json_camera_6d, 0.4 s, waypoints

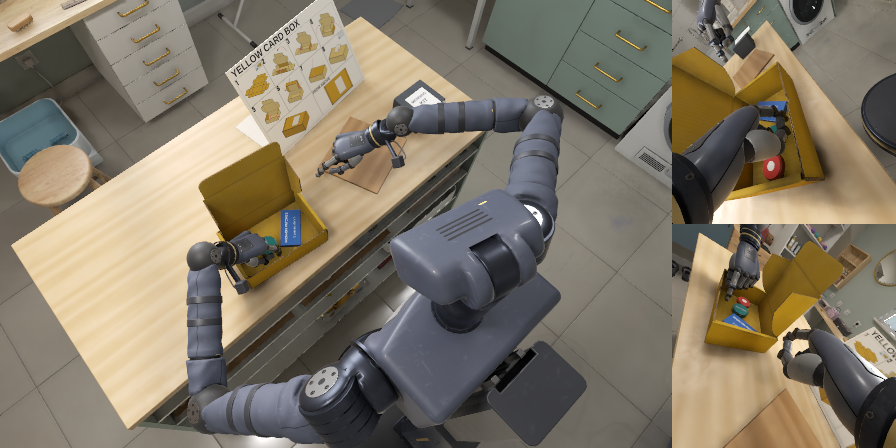R 12 -144 1225, -24 45 86, -96 1 -27, 0, tips 33 78 95, 28 110 121, 6 40 64, -10 37 59, -22 38 55. L -201 101 1195, 2 43 90, -71 64 -29, 0, tips 33 -78 94, 31 -99 124, 5 -40 64, -10 -38 59, -22 -37 55. Base. Camera 2025, -1 -44 -90
{"right": {"position": [0.012, -0.144, 1.225], "rotation": [0.132, 0.891, -0.434, -0.962, 0.010, -0.272], "gripper": 0.000, "thumb": [0.033, 0.078, 0.095], "index": [0.028, 0.110, 0.121], "middle": [0.006, 0.040, 0.064], "ring": [-0.010, 0.037, 0.059], "little": [-0.022, 0.038, 0.055]}, "left": {"position": [-0.201, 0.101, 1.195], "rotation": [0.700, 0.640, -0.317, -0.714, 0.637, -0.291], "gripper": 0.000, "thumb": [0.033, -0.078, 0.094], "index": [0.031, -0.099, 0.124], "middle": [0.005, -0.040, 0.064], "ring": [-0.010, -0.038, 0.059], "little": [-0.022, -0.037, 0.055]}, "base": [0.000, 0.000, 0.000]}

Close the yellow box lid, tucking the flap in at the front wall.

{"right": {"position": [-0.039, -0.193, 1.269], "rotation": [0.439, 0.803, -0.403, -0.867, 0.260, -0.425], "gripper": 0.000, "thumb": [0.033, 0.078, 0.094], "index": [0.028, 0.110, 0.121], "middle": [0.006, 0.040, 0.064], "ring": [-0.010, 0.037, 0.059], "little": [-0.022, 0.037, 0.056]}, "left": {"position": [-0.198, 0.061, 1.117], "rotation": [0.796, 0.549, -0.256, -0.605, 0.735, -0.304], "gripper": 0.000, "thumb": [0.032, -0.078, 0.094], "index": [0.029, -0.109, 0.121], "middle": [0.005, -0.040, 0.064], "ring": [-0.010, -0.038, 0.059], "little": [-0.021, -0.037, 0.055]}, "base": [0.000, 0.000, 0.000]}
